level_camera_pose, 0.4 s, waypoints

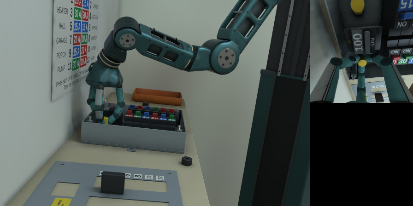R -118 247 806, 3 100 -5, 80 -5 -60, 14, tips 0 -14 151, 15 9 152, -14 8 152. Base. Camera 300, 2 23 97, 100 -10 0
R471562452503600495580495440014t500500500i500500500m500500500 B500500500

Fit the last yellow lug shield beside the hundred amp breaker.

R471567452503600495580495440012t500522488i469484478m531483477
